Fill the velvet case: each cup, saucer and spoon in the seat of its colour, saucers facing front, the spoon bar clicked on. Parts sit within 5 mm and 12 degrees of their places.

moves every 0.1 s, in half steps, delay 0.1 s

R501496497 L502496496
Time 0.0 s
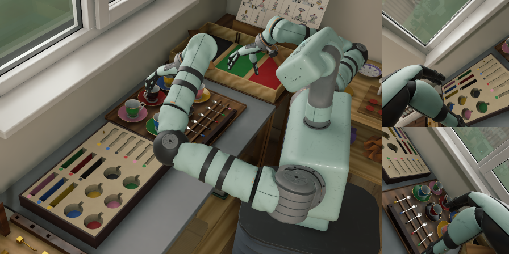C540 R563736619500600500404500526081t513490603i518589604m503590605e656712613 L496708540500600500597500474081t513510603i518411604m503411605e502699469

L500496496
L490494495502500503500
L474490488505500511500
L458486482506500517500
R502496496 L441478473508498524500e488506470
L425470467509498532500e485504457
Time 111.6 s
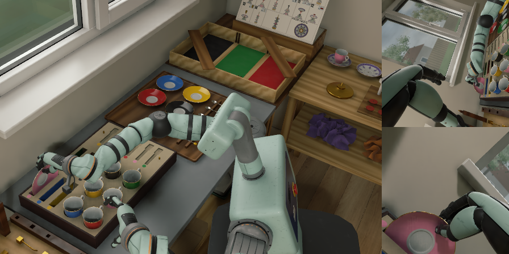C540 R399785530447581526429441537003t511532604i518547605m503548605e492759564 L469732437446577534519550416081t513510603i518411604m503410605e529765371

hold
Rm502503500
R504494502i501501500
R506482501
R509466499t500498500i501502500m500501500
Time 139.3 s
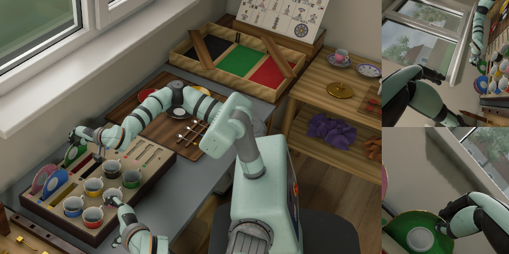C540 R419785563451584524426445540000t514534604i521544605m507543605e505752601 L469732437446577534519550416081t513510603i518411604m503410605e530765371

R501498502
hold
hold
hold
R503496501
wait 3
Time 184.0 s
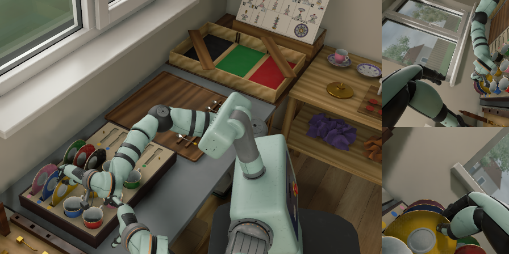C540 R418786519449580531433440543004t511535603i521551608m504552606e493748559 L469732437446577534519550416081t513510603i518411604m503410605e530765371

Ri499502499
Ri499498500
hold
R506494501m501499499
R509482499t500499500
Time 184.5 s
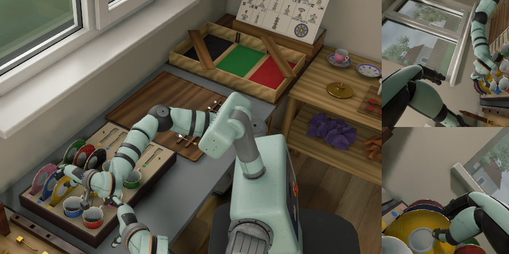C540 R418786519448580531433440543018t512525604i520555606m505555606e493748559 L469732437446577534519550416081t513510603i518411604m503410605e530765371

R517468497t500495500i500504500m500504500
R524452497t500490500i500509500m500510500
R536440501t501485500i500514500m500515500
R555436508t501482500i500517500m500517500
R566436515t500481500i500518500m500518500e515450528
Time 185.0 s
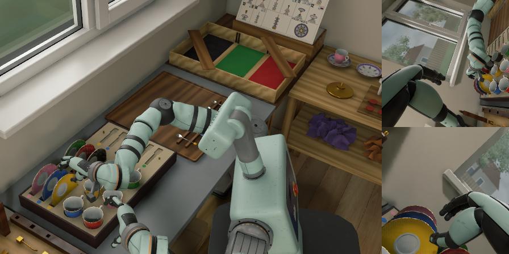C540 R424774518448580531433440543040t513514605i520566606m505566605e495743561 L469732437446577534519550416081t513510603i518411604m503410605e530765371

R570440517t500481499i500518499m500518500e521444529
R563450517t500484498m500516499
R546462513i500508499m500510500
R529476508t500495499i500505499
R514488503m500501500
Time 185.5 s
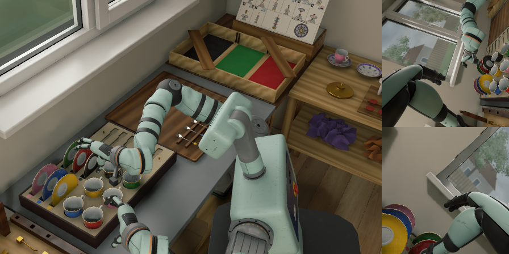C540 R439762522448580530433440543081t513490603i520588605m505589605e500729569 L469732437446577534519550416081t513510603i518411604m503410605e530765371

hold
hold
R504496502
hold
R505496504
R505496504
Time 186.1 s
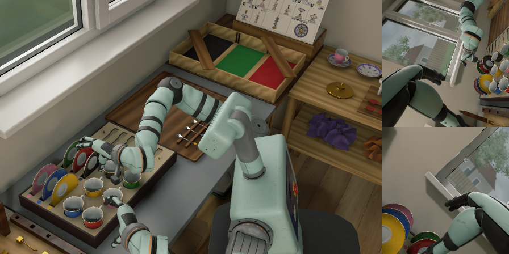C540 R440761522448580531433440543081t513489603i520589604m505589605e501728569 L469732437446577534519550416081t513510603i518411604m503410605e530765371

hold
R504498502
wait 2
R504494502 L504494502
R506480501e507482496 L506482501e502488499
R507464500499500503500e516460492 L509466499499500503500e509470499
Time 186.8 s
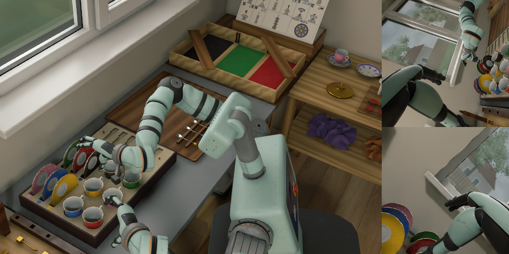C540 R440761523448580531433440543081t513489603i520589604m505589605e501727570 L469732437446577534519550416081t513510603i518411604m503410605e530765371

R510448501e521448489 L512452500e516452499
R510442501e521444489 L510442501501500502500e516440499
R506444501e518450491 L506442501e516436499
R501450502e515458493 L501448502e516440499
R499456503e513464494 L499454503e513444499
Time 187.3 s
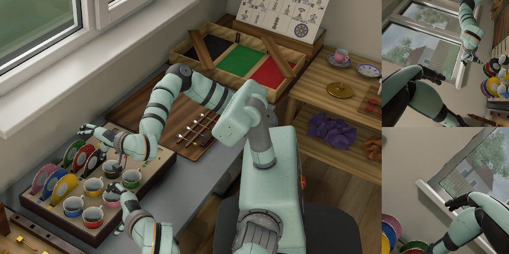C540 R442747522447579531434439543081t513489603i520589604m505589605e507712568 L471719436445576535518551416081t513510603i518411604m503410605e534751371

R501464502e508474495 L499464503e512456500
R501464502e507476496 L501464502e510458501
R502456503e511470495 L501456502e513448501
R504458502e510472496 L503456501e510448501
R501462502e507482496 L501460502e508452502
